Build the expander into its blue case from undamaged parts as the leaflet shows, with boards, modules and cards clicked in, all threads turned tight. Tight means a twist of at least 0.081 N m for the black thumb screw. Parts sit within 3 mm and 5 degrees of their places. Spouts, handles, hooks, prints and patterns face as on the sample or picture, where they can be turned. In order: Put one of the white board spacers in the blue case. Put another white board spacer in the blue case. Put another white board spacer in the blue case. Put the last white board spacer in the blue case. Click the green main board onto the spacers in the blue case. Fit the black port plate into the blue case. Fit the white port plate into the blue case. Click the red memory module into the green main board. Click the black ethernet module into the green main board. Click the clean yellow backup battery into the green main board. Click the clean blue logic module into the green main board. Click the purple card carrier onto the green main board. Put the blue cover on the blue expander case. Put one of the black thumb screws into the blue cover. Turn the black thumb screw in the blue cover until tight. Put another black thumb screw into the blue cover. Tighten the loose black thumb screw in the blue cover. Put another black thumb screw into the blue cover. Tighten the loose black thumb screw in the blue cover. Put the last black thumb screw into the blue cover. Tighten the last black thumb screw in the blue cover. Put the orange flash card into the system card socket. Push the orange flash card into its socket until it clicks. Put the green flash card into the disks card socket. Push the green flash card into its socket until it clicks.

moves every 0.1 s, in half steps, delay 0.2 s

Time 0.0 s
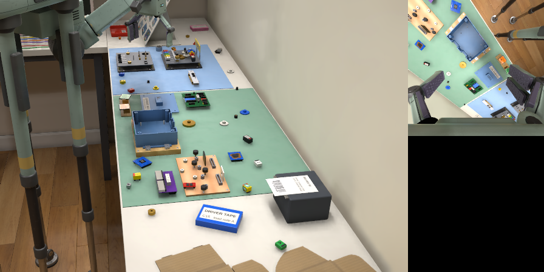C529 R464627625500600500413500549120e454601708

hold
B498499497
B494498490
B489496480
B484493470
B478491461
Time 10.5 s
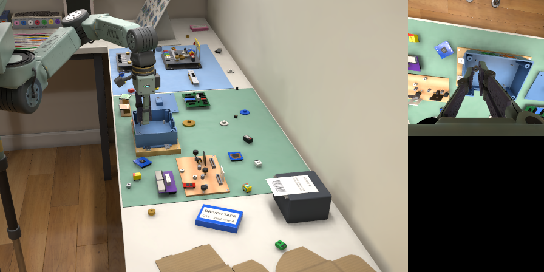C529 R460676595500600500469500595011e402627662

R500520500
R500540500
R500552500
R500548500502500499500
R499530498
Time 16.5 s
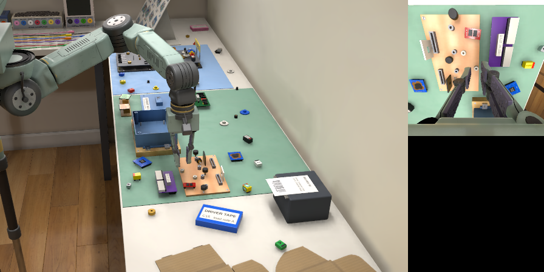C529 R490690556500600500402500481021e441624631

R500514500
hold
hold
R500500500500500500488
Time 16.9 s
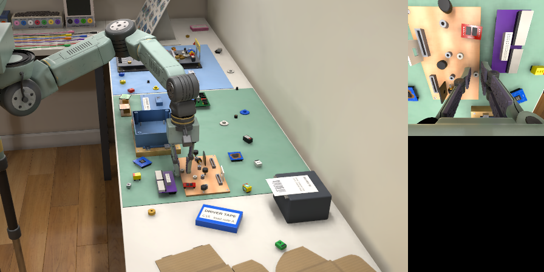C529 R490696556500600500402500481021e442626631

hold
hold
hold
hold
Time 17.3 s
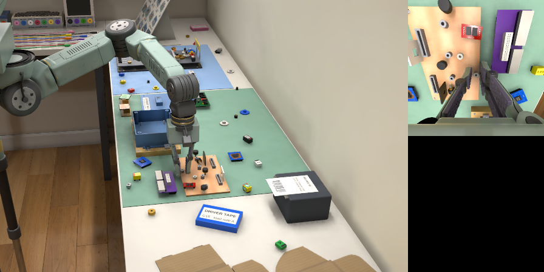C529 R490696556500600500402500481012e442626631

hold
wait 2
R500480500
R498458507500496500500
R482446535500478500500
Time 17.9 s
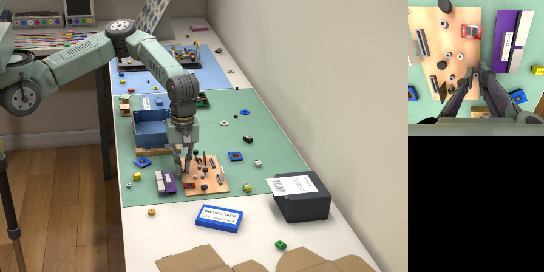C529 R490693556500600500402500481011e442625631

R464444567500458500500e445482557
R450450594500442500500e426494577
R443460605500434500500e410486577
R439470610498430501500e399490576
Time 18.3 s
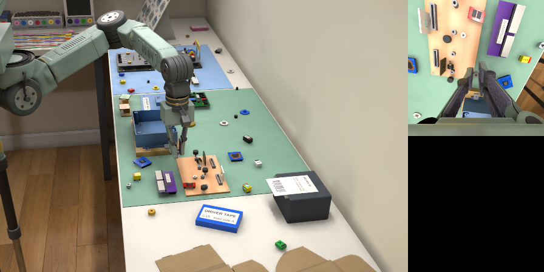C529 R484683569500600500411500455011e431621642

R439478613498428501500e397510572
R439488616500426503500e390512565
R437494617501424502500e382500551
R437496617501424502500
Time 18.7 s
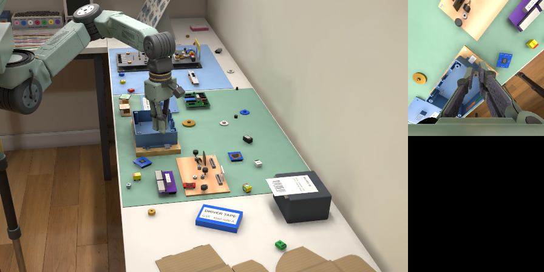C529 R471677593500600499447500415011e407621658

R441496612501430502500
R450498591501442502500
R463498568501456502500
R480500536501476502500
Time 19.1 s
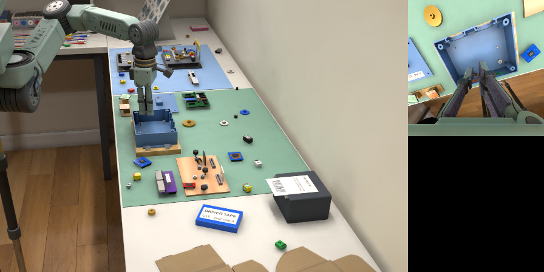C529 R458676617501600500496500400011e381620665

hold
hold
hold
hold
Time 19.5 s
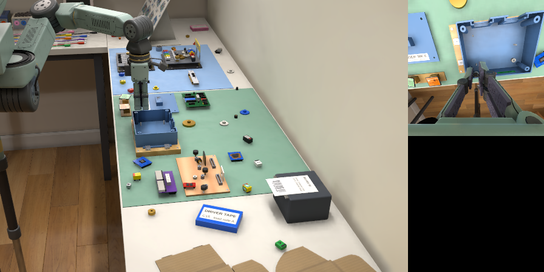C529 R455676621500600500507500400011e376619665

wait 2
R501520502
R503540500498500501500
R502550499
R500550500
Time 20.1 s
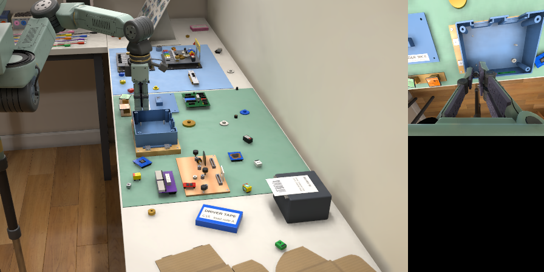C529 R455679621500600500507500400011e377621666

R500532500
hold
hold
hold
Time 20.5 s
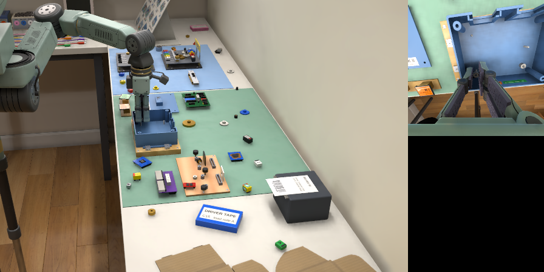C529 R456688621499600500507500400011e378624666

R500502500
R500506500
R500510500
R500512500
R500512500502500499500
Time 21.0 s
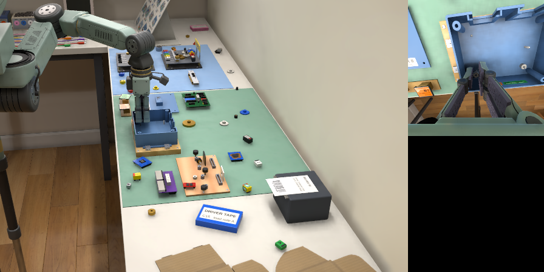C529 R456689621499600499507500400011e378625667

R500512500
R500510500
R500512500
R500508500
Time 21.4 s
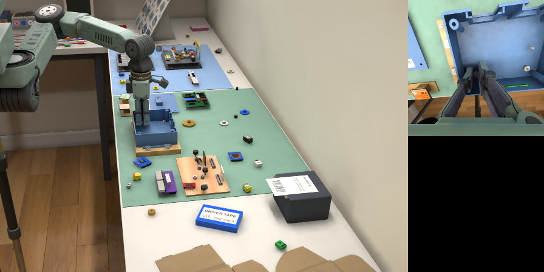C529 R456691621500600500507500400011e378625667

R500500500
hold
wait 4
R500500500500500500504
hold
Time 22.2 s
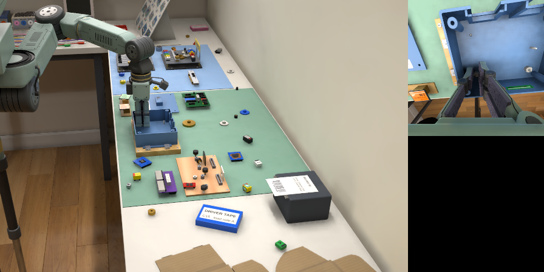C529 R456692621500600500507500400011e378626667

hold
hold
R500478500
R502456499500500500506
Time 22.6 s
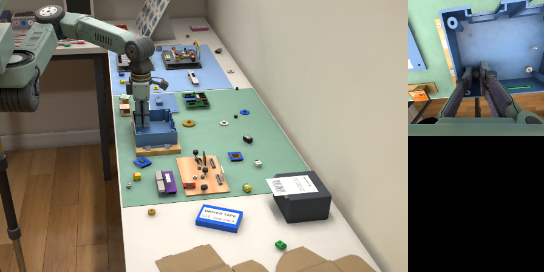C529 R456692621500600500507500400016e378626667

R506440488500502500500
R517438471500504500500
R540456435500510500500
R558482403500516500500e614512483
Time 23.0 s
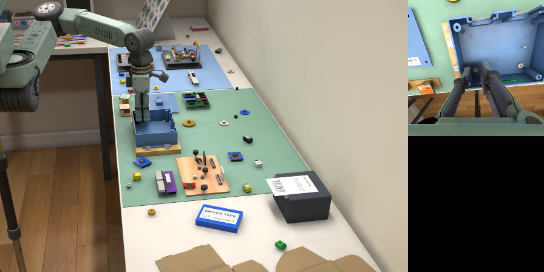C529 R457682619500600500506500400022e380620665

R568498384500520500500e637524472
R568504387500518500500
R566502388500518500500
R566506388499518498500
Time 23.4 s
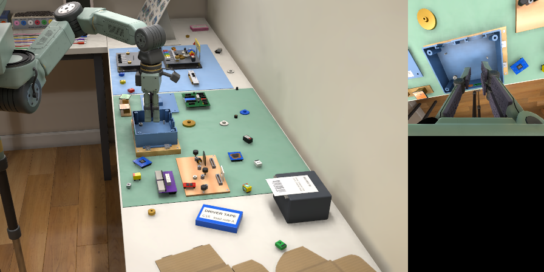C529 R471678595500600500492500400022e407621658

R566516391499518498500
R566524388499518498500
R568528387499520498500
R565530392499518498500
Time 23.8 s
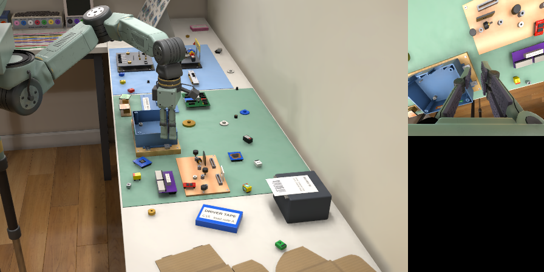C529 R484680574499600500480500402022e431621642

R554526411500514497500
R542520433500510497500
R524510466499506498500
hold
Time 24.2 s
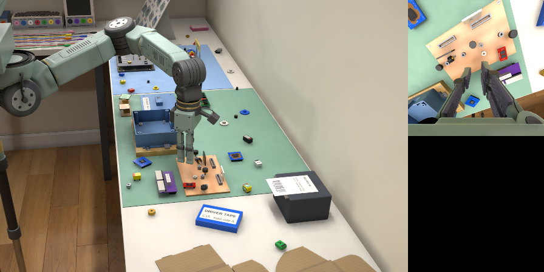C529 R497686551499600501468500405022e446625624

hold
hold
hold
R501524502499500498500
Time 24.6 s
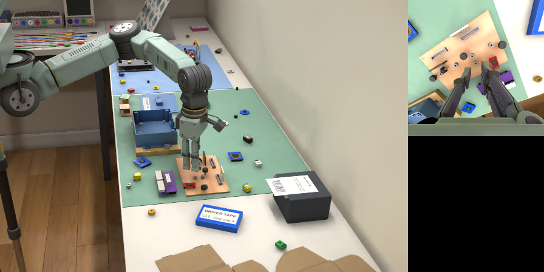C529 R498687549499600500467500406022e446625624

R500544503
R500546503
R500530500
R500514500
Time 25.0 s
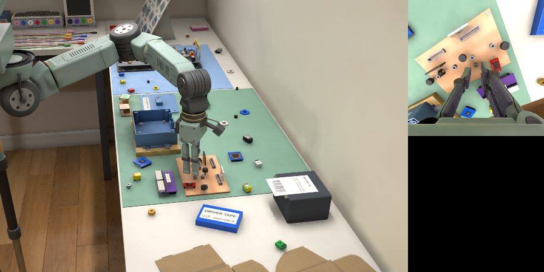C529 R498693550500600500467500406022e447628625

R500506500
hold
R500500500500500500488
hold
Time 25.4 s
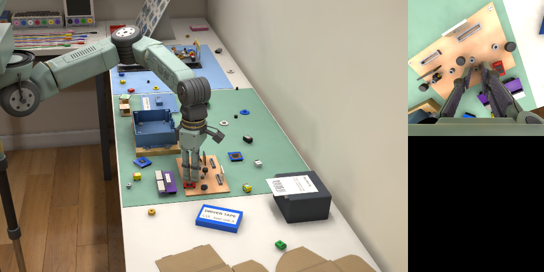C529 R498696550500600500467500406022e447629625

hold
hold
hold
hold
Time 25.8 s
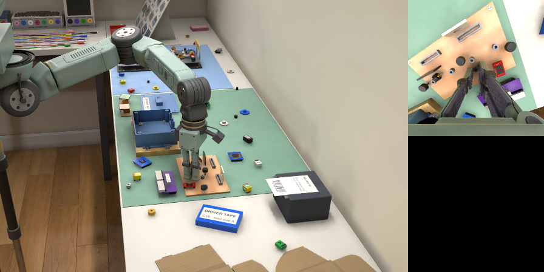C529 R498695550500600500467500406011e447629625

R500500500500500500497
hold
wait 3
R500482500
R498464504
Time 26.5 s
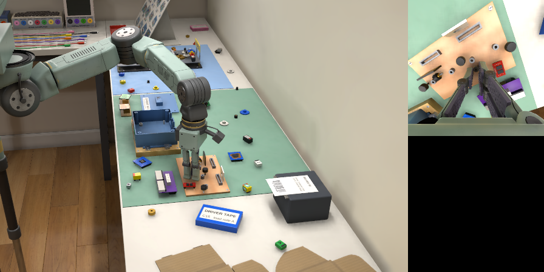C529 R498695550500600500467500406011e447629625

R490452529500494500500
R479448557500490500500
R469454583500486500500e446482567
R464464603500482500500
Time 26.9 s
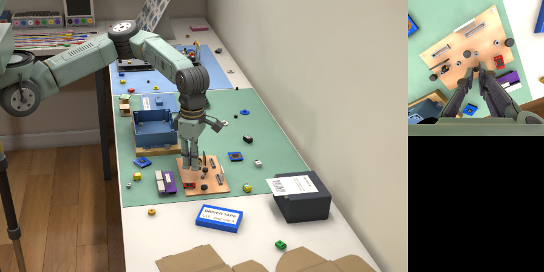C529 R495685558501600499472500404011e442624629

R461472611500480500500
R461474611501478502500
R459480612501478502500
R460488614501480502500
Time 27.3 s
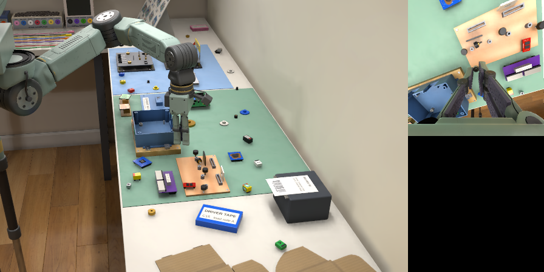C529 R486678582501600500487500401011e426621646

R462492612501480502500
R460494614501480502500
R460496614501480502500
R461496608500480500500
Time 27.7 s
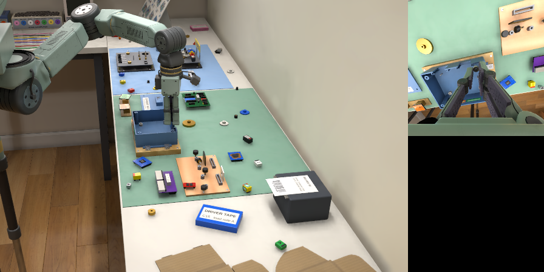C529 R479677604501600500500500400011e406621658

R468498587500484500500
R477500564501488502500
R489500534
R498500510
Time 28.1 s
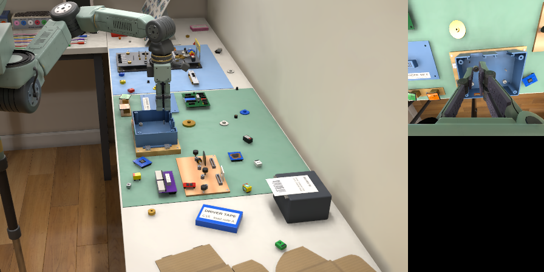C529 R472676623501600500513500401011e391622664

R500500500
hold
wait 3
R500520500498500501500
R500540500
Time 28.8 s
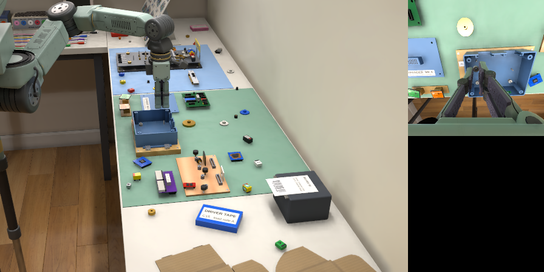C529 R471676624501600500513500401011e390622664

R500552500
R500550500
R500530500
R500510500
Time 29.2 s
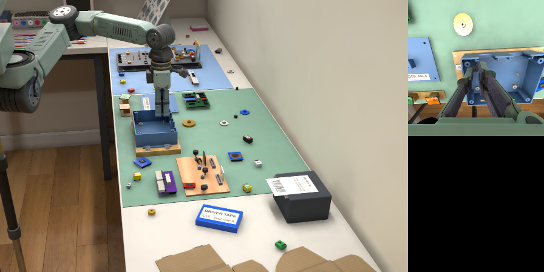C529 R471686624500600500513500401011e391626665

hold
hold
R500502500
R500506500
R500508500
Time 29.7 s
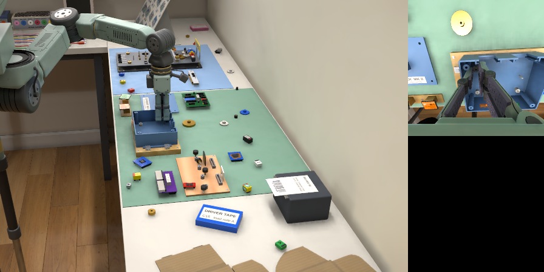C529 R471688624500600500513500401011e391627665

R500510500
R500510500
R500510500
R500510500501500502500
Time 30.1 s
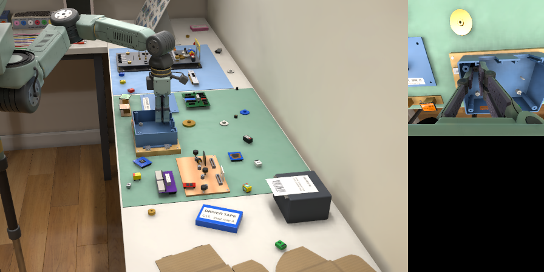C529 R471689624500600500513500401011e391628666

R500510500
R500508500
R500508500
R500508500
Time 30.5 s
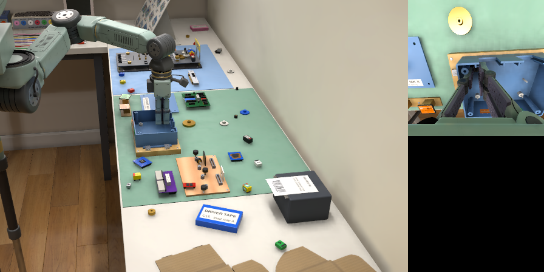C529 R471692624499600500513500401011e391628666

hold
hold
R500500500
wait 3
R500500500500500500504
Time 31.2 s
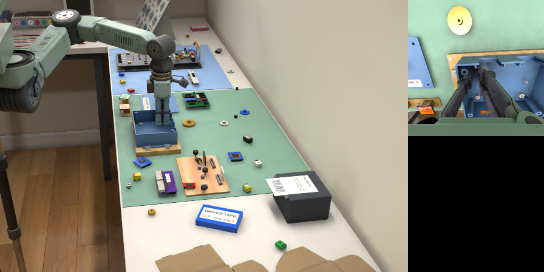C529 R471692624499600500513500401011e391629666

hold
hold
hold
hold
hold
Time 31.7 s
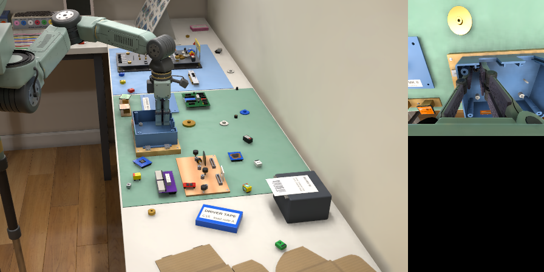C529 R471692624499600500513500401015e391629666

R500486500
R500468500
R500448500
R501430502
R501414502
R500406500
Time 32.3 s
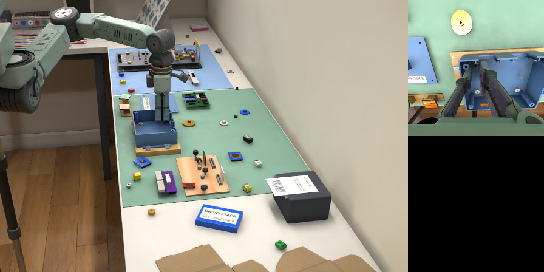C529 R471683624500600500513500401015e391624664

R499420498
R500442500
R500468500
hold
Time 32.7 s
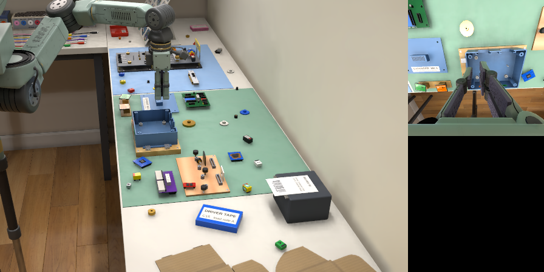C529 R471665624500600500513500401015e390616661

hold
hold
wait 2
B500502500
B501505500
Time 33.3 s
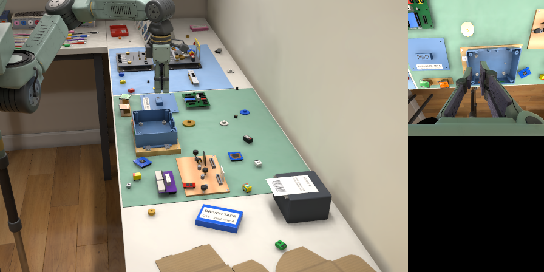C529 R471662624499600500513500401015e390615661

B501509500
B501512501
B502515501
B502519501
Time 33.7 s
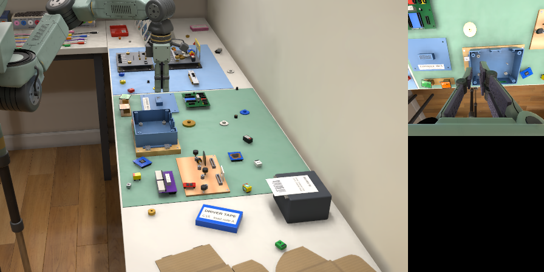C529 R471662629499600500513500401015e390615665

B502522501
B503525501
B503528501
B504531501
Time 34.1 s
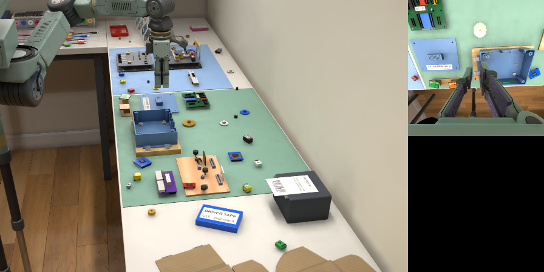C529 R470662638499600500514500401015e389615674

B504533501
B504535501
B504538501
B504540501
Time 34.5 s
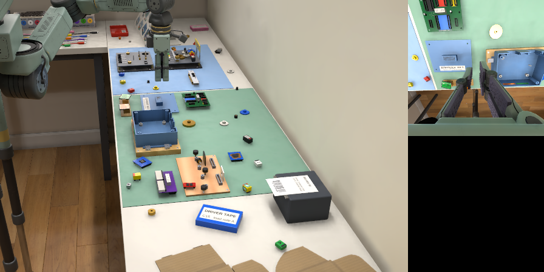C529 R469662655499600500514500401015e388615689

B505541502
B505542502
B505544502
B505544501
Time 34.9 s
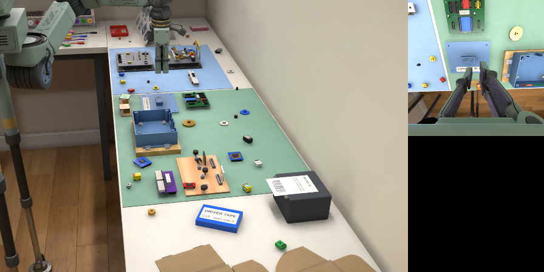C529 R468662671499600500514500401015e387615707

B505545501
B505545502
B505544502
B505543502
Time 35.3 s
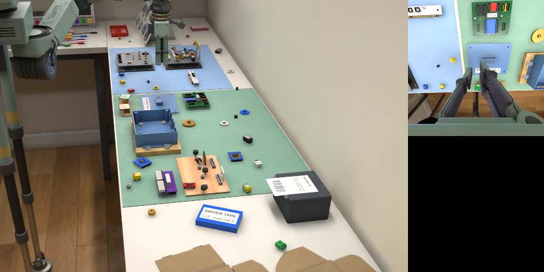C529 R467662692499600500515500401015e385615727

B505543501
B504543501
B504541502
B504539502
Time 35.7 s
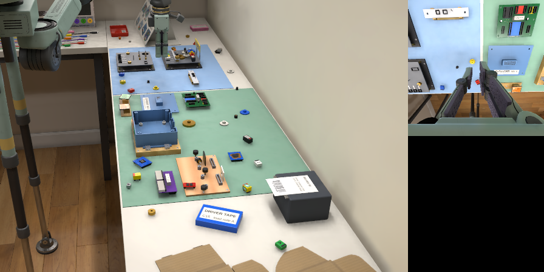C529 R465663712499600500515500401015e383615747

B505538501
B504535501
B504534501
B503531501
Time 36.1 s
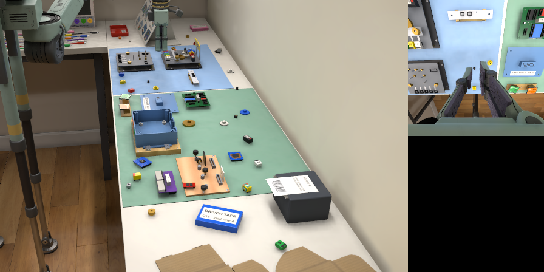C529 R463663731499600500516500401015e382615764

B503528501
B503526501
B503523501
B502520501
